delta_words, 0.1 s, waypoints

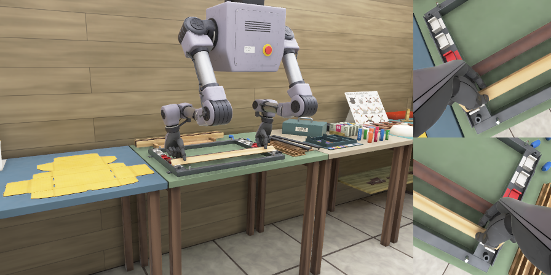R 305 413 1576, 12 78 -61, -37 61 70, 0, tips 14 36 124, 21 57 126, 5 45 63, -12 42 56, -28 39 51. L -104 413 1364, 43 78 -45, 36 -61 -70, 0, tips 14 -36 124, 21 -57 126, 5 -45 63, -12 -42 56, -28 -40 51. Base. Camera 462, 0 22 98, 100 0 0

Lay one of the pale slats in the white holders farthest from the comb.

R right 1 down 7 near 1 tipaway 8 tipleft 4 open 14t501488501i501512500m500500506r500499505l500499505 L right 1 down 7 near 2 tipaway 8 tipleft 4 open 14t501512500i501489500m500500506r500501505l500501504 B500500500
